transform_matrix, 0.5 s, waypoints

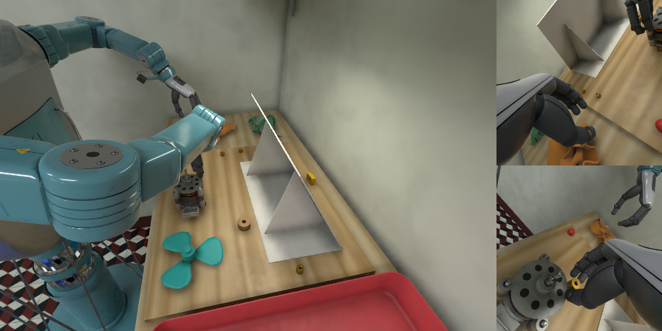R 452 34 113, 0 0 -100, -17 99 0, 20, tips 15 29 124, 23 64 126, 6 65 125. L 428 312 168, 0 0 -100, -92 39 0, 32, tips 15 -23 124, 24 -71 125, 6 -70 125. Base. Camera 482 -544 547, 16 79 -60, 98 -20 1
right matrix: -0.985 -0.172 -0.004 0.452 -0.172 0.985 -0.003 0.034 0.004 -0.002 -1.000 0.113; gripper: 0.020; thumb: 0.015 0.029 0.124; index: 0.023 0.064 0.126; middle: 0.006 0.065 0.125
left matrix: -0.391 -0.921 0.001 0.428 -0.921 0.391 0.002 0.312 -0.003 0.000 -1.000 0.168; gripper: 0.032; thumb: 0.015 -0.023 0.124; index: 0.024 -0.071 0.125; middle: 0.006 -0.070 0.125
base: 0.000 0.000 0.000

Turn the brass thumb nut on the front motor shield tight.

right matrix: -0.551 -0.834 -0.002 0.452 -0.834 0.551 0.002 0.034 0.000 0.003 -1.000 0.112; gripper: 0.019; middle: 0.006 0.063 0.125
left matrix: -0.390 -0.921 0.001 0.427 -0.921 0.390 0.002 0.312 -0.002 0.000 -1.000 0.167; gripper: 0.033; middle: 0.006 -0.071 0.126
